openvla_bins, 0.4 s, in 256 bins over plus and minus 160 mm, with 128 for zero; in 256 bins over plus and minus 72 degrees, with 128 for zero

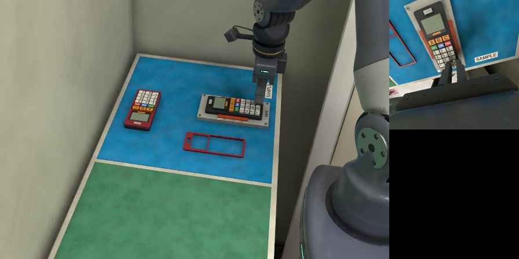R 151 -79 1192, -5 75 67, 15 -65 74, 14. Base. Camera 772, 5 -75 -66

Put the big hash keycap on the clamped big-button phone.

127 133 133 128 128 128 25 128 128 128
